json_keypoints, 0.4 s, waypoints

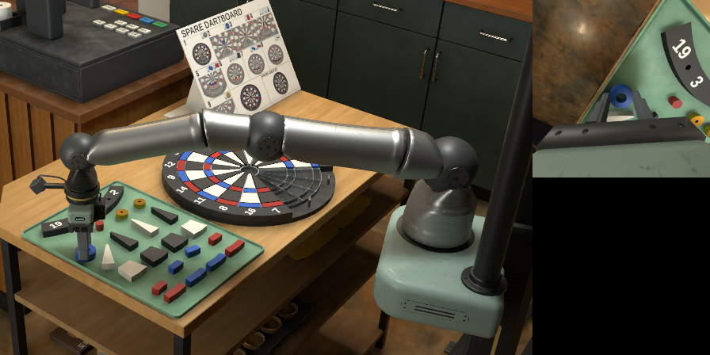R 733 251 28, 0 0 -100, 35 -94 0, 40. Base. Camera 75 1518 1029, 19 -84 -50, -96 -26 7
{"arm": {"points": [733.1, 250.9, 147.8, 722.7, 278.9, 27.7, 743.9, 222.3, 27.9]}, "base": [0.0, 0.0, 0.000]}

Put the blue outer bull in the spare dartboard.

{"arm": {"points": [725.1, 238.5, 187.8, 722.6, 248.0, 67.8, 729.8, 228.6, 67.8]}, "base": [-0.1, -0.1, 0.000]}
